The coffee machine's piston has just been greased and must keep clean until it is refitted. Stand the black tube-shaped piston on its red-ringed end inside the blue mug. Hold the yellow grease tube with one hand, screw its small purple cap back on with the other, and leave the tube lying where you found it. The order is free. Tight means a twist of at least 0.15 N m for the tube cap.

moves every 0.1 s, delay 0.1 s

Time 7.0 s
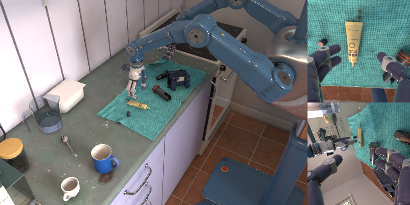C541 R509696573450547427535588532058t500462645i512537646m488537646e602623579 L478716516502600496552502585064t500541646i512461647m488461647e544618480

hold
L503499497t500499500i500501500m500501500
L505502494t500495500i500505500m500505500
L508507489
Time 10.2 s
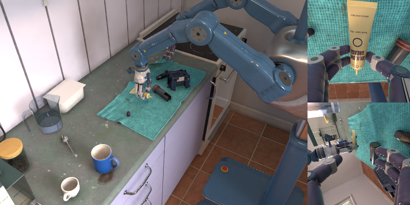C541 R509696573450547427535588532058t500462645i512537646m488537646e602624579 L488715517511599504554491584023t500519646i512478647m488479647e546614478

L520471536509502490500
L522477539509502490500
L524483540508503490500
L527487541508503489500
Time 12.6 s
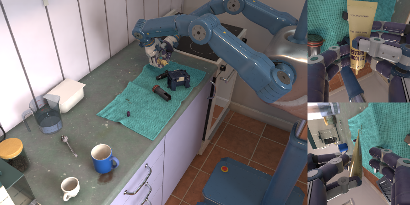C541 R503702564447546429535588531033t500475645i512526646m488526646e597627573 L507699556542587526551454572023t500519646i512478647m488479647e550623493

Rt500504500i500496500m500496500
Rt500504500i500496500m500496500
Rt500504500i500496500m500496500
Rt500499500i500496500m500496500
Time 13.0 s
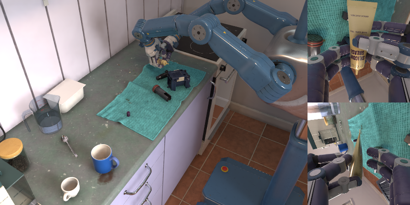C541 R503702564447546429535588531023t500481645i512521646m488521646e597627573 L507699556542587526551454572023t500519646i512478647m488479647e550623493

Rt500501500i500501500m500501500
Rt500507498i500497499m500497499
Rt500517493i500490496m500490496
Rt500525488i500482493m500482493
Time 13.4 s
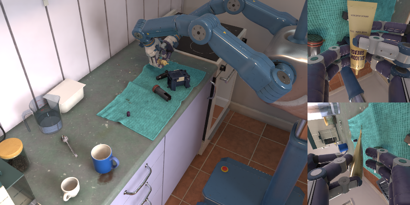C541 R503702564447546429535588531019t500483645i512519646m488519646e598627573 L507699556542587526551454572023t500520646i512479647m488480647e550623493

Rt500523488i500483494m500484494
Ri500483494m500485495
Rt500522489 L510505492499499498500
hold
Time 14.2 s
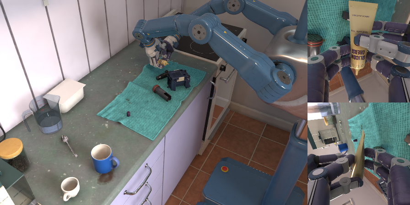C541 R503702564447546429535588531012t500486644i512516645m488515645e597627573 L508700556542587526551454573024t500520646i512479647m488480647e550623493

Lt500503500i500497500m500497500
Lt500505500i500495500m500495500
Lt500509499i500492500m500491500
Rm500484493 Lt500507499i500496500m500495500
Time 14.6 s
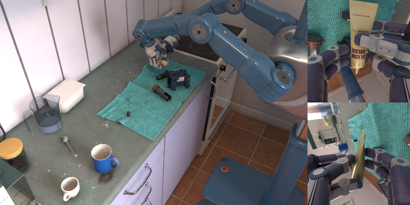C541 R503702564447546429535588531012t500487644i512516645m488515645e598627573 L508699556542587526551454573034t500526646i512474647m488475647e550622493

Lt500504499
hold
Lt500499500
L510505493
L507500490
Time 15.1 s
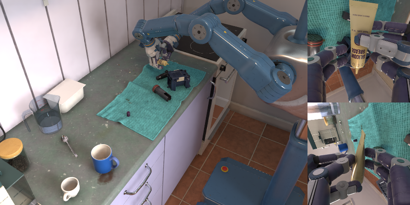C541 R503702564447546429535588531012t500487644i512516645m488515645e598627573 L508699556542587526551454573040t500529645i512472647m488472647e550622493

L503495486498500498500
L497491479497500499500
L493493471495499500500
L488502462494498503500
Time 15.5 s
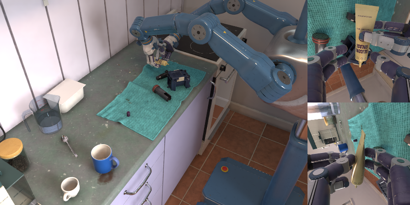C541 R503702564447546429535588531012t500487644i512516645m488515645e597627573 L503694553540588525552455573040t500529646i512472647m488472647e549622491

R503498497499500499500 L486513456494498505500
R503498497494504493500 L483518453493498506500
R503498497489509487500 L481520452493498507500
R502499498487512483500 L479520453492497509500
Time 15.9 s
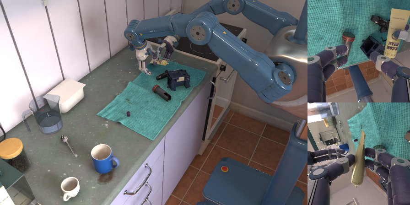C541 R503702564447546429542587525012t500487644i512516645m488515645e597627573 L493697537531593520553466577040t500529646i512472647m488472647e547618484

R502498498486512482500t500520490i500483493m500483493 L479520453493497509500
R503498498486511482500 L478519454493497509500
R504498498486511482500 L477519454493497510500
R503498497486512482500 L476520456492497510500
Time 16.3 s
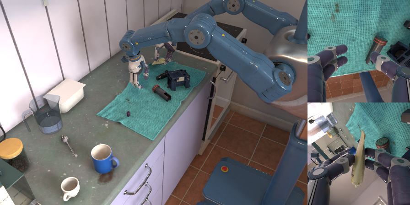C541 R503702564447546429568573496012t500487644i512516645m488515645e597627573 L481706516517598512553481583040t500529646i512472647m488472647e542617473

R503498497486512482500 L476521457493497510500
R503498498487511482500 L478522459493498509500
R503499498486511482500 L481522462494498509500
R502499498486512482500 L486517471495498507500
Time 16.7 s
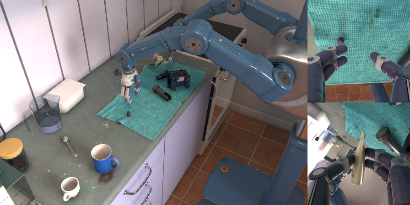C541 R503702564447546429581551472012t500487644i512516645m488515645e597627573 L470716500505600503552495585040t500529646i512472647m488472647e539619467

R503499497486512482500 L492510480496498505500
R503497498486511482500 L497503489
R503498498487510483500 L501500495
R503498498492507489500
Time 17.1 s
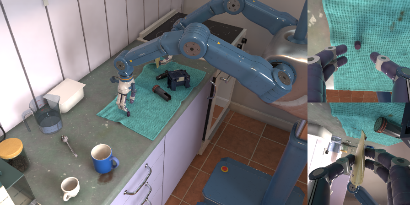C541 R503702564447546429584521450012t500487644i512516645m488515645e597627573 L467719495501600500551499586040t500529646i512472647m488472647e538621465

hold
hold
hold
L503503498t500495500i500505500m500505500
L503509498
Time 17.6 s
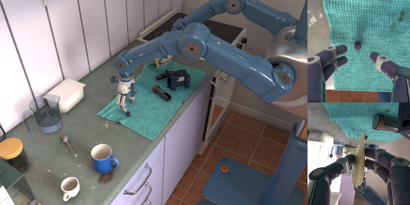C541 R503702564447546429584516448012t500487644i512516645m488515645e597627573 L467719495500600500551500586040t500529646i512472647m488472647e538621465

L503516498t500495500i500505500m500505500
L502520498t500495500i500505500m500505500
L503520497t500498500i500502500m500502500
L503516497500500501500t500496499i500503499m500503499
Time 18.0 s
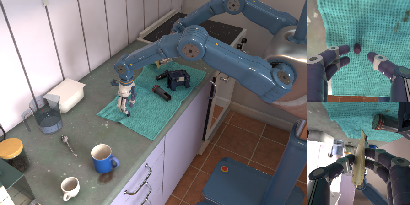C541 R503702564447546429584517448012t500487644i512516645m488515645e597627573 L467726496501600500551500586027t500522646i512478647m488478647e536625467

L503511497t500498500i500503500m500503500
L503505498t500496499i500503499m500503499
L502501498t500493498i500506499m500506499
Rt500519491m500482492 Lt500498500i500501500m500501500
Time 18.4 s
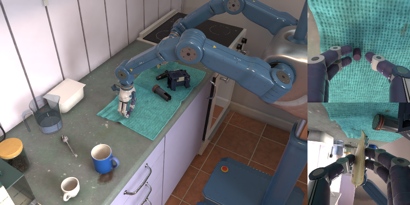C541 R503702564447546429584517448012t500487644i512516645m488515645e597627573 L467731496500600500551500586021t500519645i512481646m488481646e535627467

Lt500496499i500503499m500503499
Lt500504502i500498501m500498501
Lt500498501i500503501m500503501
L503498496t500498501
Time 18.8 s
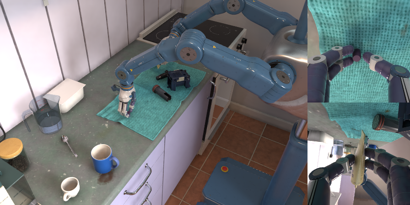C541 R503702564447546429584517448012t500486644i512516645m488515645e597627573 L467731496500600500551500586017t500517645i512483646m488483646e535627467

L504498496t500496500i500505500m500504500
Lt500495500i500506500m500505500
Lt500495500i500505500m500505500
Lt500495500i500502500m500505500
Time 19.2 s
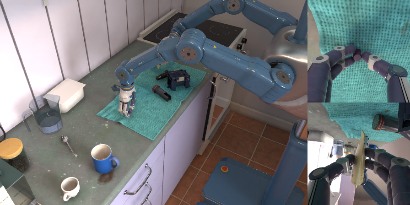C541 R503702564447546429584517448012t500486644i512516645m488515645e597627573 L468731495500600500551500586008t500513646i512487647m488487647e535627467

Lt500501500i500500499m500506500
Lm500506499
Lm500507499
Lt500494498i500504499m500503498
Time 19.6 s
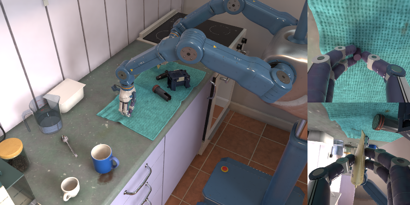C541 R503702564447546429584517448012t500486644i512516645m488515645e597627573 L468731495500600500551500586007t500514646i512487647m488491647e535627467

Lt500490496i500507498m500504497
Lt500492498i500505499m500502498
Li500505498m500503498
Lt500493498i500506498m500504498
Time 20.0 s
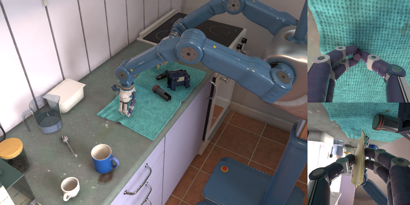C541 R503702564447546429584517448012t500486644i512516645m488515645e597627573 L468731495500600500551500586004t500512646i512488647m488492646e535627467

L502496497i500507497m500505498
L502480497
L502464497500496500500
L502470498500477500500
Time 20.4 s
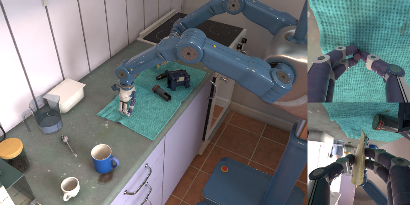C541 R503702564447546429584517448012t500486644i512516645m488515645e597627573 L468728495500600500551500586004t500511646i512488647m488492646e536625466

L503487497500456500500
L501498497499444500500
L500500497499443500500t500492496i500508497m500505498
L501500498500443500500t500491496i500509497m500506498
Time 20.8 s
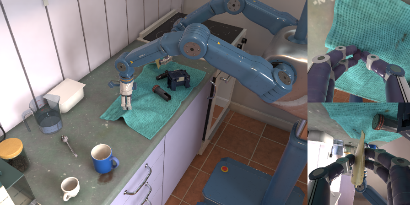C541 R503702564447546429584517448012t500486644i512516645m488515645e597627573 L467721495500600500492500600004t500511646i512488646m488492646e537622465

L501498497500446501500t500490496
L502497496500465501500
L502498497500485500500t500490496i500508497
Lt500492497i500507498m500505498
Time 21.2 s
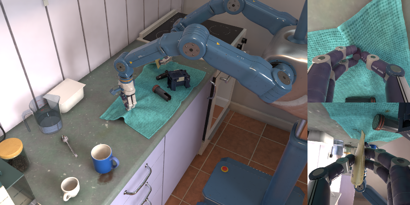C541 R503702564447546429584517448012t500486644i512516645m488515645e597627573 L467721495500600500437500577003t500511646i512488647m488492646e537622465

Lt500493497i500506498m500504498
L503499497
hold
hold
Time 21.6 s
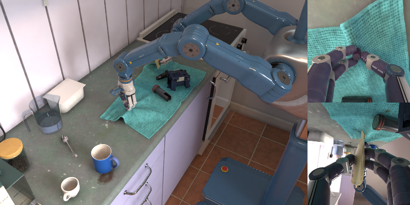C541 R503702564447546429584517448012t500486644i512516645m488515645e597627573 L467721495500600500436500577004t500511646i512488647m488492646e537622465

hold
hold
hold
hold
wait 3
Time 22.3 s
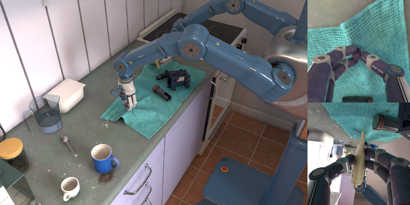C541 R503702564447546429584517448012t500486644i512516645m488515645e597627573 L467721495500600500436500577004t500511646i512488647m488492646e537622465

hold
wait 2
L503498498499522501500
L504498498499545501500
L504498498500556500500
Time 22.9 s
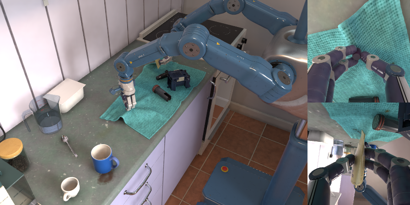C541 R503702564447546429584517448012t500486644i512516645m488515645e597627573 L467721495500600500453500588004t500511646i512488647m488492646e537622465

L504499497500557500500t500492496i500507497m500505498
L504499497500557500500t500491496i500508497m500506498
L504499497500554500500
L503499497500535500500t500491496
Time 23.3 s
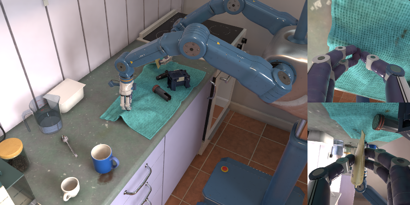C541 R503702564447546429584517448012t500486644i512516645m488515645e597627573 L467721495500600500531500595003t500510645i512488647m488492646e537621465

hold
hold
hold
hold
L500494493
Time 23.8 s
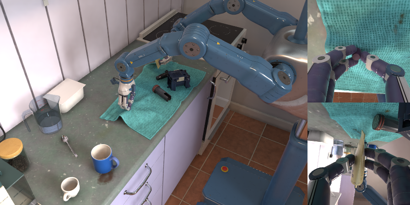C541 R503702564447546429584517448012t500486644i512516645m488515645e597627573 L467721495500600500551500586003t500510645i512488647m488492646e537621465

L496490490
Rt500519492i500482492m500482491 L494488488
L495490488
L498493491499500500500
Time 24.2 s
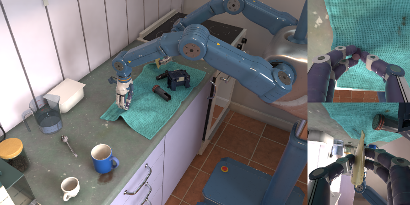C541 R503702564447546429584517448012t500486644i512515645m488515645e597627573 L465718493500600501551500586003t500510645i512488647m488492646e537621463

hold
hold
Rt500521490i500484494m500484493
hold
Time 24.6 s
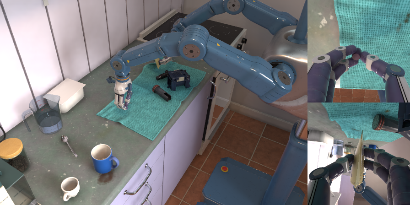C541 R503702564447546429584517448012t500485645i512515645m488514644e597627573 L464717492500600500551500586003t500510645i512488647m488492646e537621463

L503499498
L505496502501498500500
L508491507501495498500
L512484515502491496500
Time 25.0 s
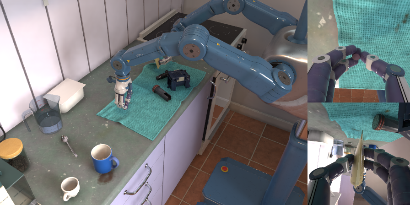C541 R503702564447546429584517448012t500485645i512515645m488514644e597627573 L465715494501600501548499588003t500510645i512488647m488492646e537621464

L517480522503487494500
L522476528503485493500
L524476530503484492500
L525476531503483491500
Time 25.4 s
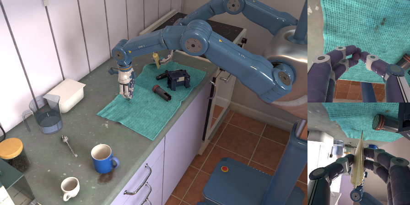C541 R503702564447546429584517448012t500485645i512515645m488514644e597627573 L471706505509599506530491595003t500510645i512488647m488492646e540618469

L526477530504483490500
L527478530504483490500
L528479529504484490500
L528479529503484490500
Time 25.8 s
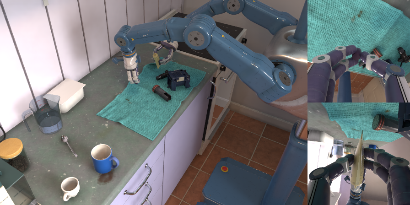C541 R503702564447546429584517448012t500485645i512515645m488514644e597627573 L477696518516598514508484598003t500510645i512488647m488492646e542616472

L527480528503484490500
L527480529503483489500
L527480529503483489500
L528481529503484490500
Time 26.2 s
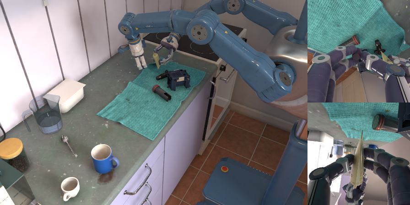C541 R503702564447546429584517448012t500485645i512515645m488514644e597627573 L484685532522595524483480596003t500510645i512488647m488492646e546614477

L528483528503484490500
L527490527503485491500
L526497525503487492500
L521504518502491494500
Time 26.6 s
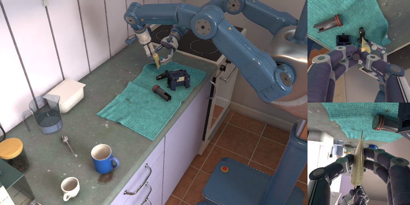C541 R503702564447546429584517448012t500485645i512515645m488514644e597627573 L493676548525590535458477588003t500510645i512488647m488492646e551610482

L516508511501494495500
L511508503
hold
hold
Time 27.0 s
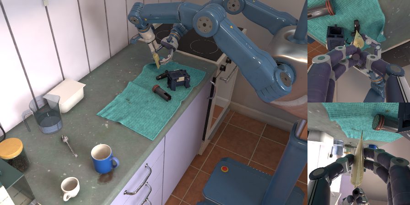C541 R503702564447546429584517448012t500485645i512515645m488514644e597627573 L495677552526589538453477585003t500510645i512488647m488492646e552611484

Rt500522489i500484493m500485494
hold
hold
L508506496
L509508497
